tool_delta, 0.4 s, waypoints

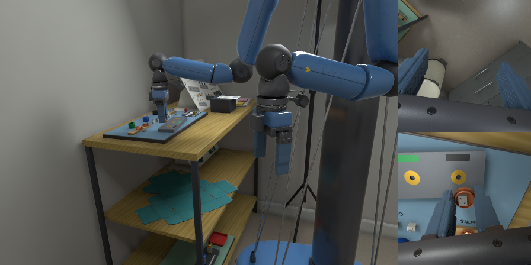R -161 273 1075, 0 100 0, -5 0 -100, 28. L 155 261 587, 0 100 0, 24 0 -97, 94. Base. Camera 1200, -1 30 95, 100 5 0

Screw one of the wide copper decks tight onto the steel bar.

R520495508500500520472 L500500500 B500500500
